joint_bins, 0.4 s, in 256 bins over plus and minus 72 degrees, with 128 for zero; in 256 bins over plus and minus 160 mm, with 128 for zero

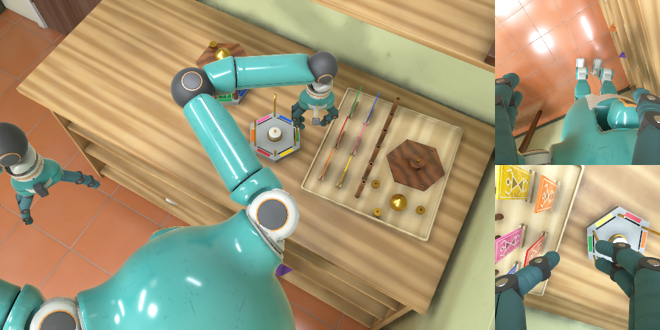R joints 125 17 104 121 77 84 10, 301 -493 180, 1 0 -100, 51 86 0, 41, tips 0 -30 145, 12 28 146, -12 28 147. L joints 131 72 -58 121 -47 106 -1, 300 146 377, 0 0 -100, 0 -100 0, 126, tips 0 75 145, 12 -74 147, -12 -74 147. Torso joints 436. Base. Camera -225 -51 1257, 41 -19 -89, -47 -88 -3

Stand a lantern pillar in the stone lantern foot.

123 158 127 129 129 121 98 82 128 128 128 128 128 128 128 128 128 128 128 128 128 128 128 128 255 128 128 128 128 128 128 128 128 128 129 128 128 128
